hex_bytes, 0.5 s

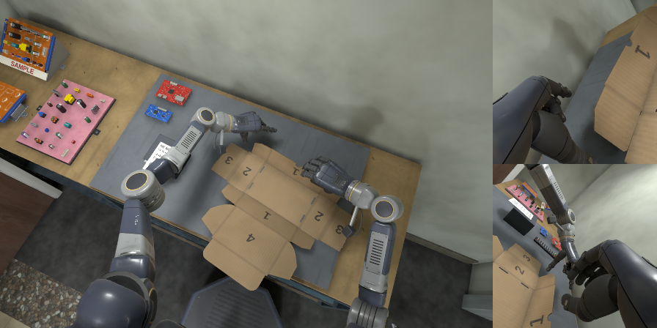R 192 884 320, -34 84 43, -74 -52 43, 21, tips 15 29 124, 21 65 125, 4 65 125, -12 65 122, -28 67 109. L 50 1017 528, 40 91 8, -90 41 -17, 72, tips 15 12 123, 15 -106 124, 7 -44 75, -10 -40 66, -21 -39 60. Base. Camera 1949, 0 93 38, 100 0 0

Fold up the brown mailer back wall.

90B6CC92683C8EB924C7F8008008008008008008008008008008008008008008008047FD7FF8008008003EE800800800800800800800800800800800800800800800800800800
